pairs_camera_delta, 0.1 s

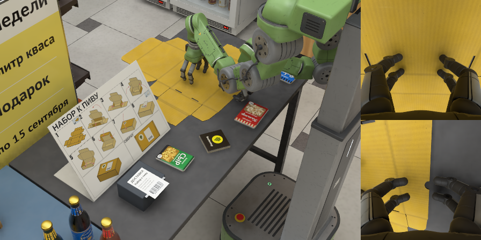R 212 -111 1953, -21 58 79, 76 61 -24, 46, tips 18 -31 131, 18 31 131, -18 31 131, -18 -31 130. L 61 -196 2032, -1 71 71, -62 55 -56, 75, tips 19 45 147, 18 -46 146, -18 -46 147, -18 46 146. Base. Camera 1298, 0 -71 -70

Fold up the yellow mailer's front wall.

R: position x=-1 y=+0 z=+1 rotation rx=-0.1 ry=+0.1 rz=+0.0 thumb thumb_x=+0 thumb_y=+0 thumb_z=+0 index index_x=+0 index_y=+0 index_z=-1 middle middle_x=+0 middle_y=+0 middle_z=+0 ring ring_x=+0 ring_y=+0 ring_z=+0 | L: position x=+1 y=+12 z=+8 rotation rx=-0.8 ry=+0.2 rz=-0.3 grip=+2 thumb thumb_x=+0 thumb_y=+0 thumb_z=+0 index index_x=+0 index_y=-2 index_z=+1 middle middle_x=+0 middle_y=-1 middle_z=+0 ring ring_x=+0 ring_y=-2 ring_z=+1 | base forward=+0 left=+0 turn_left=+0.0
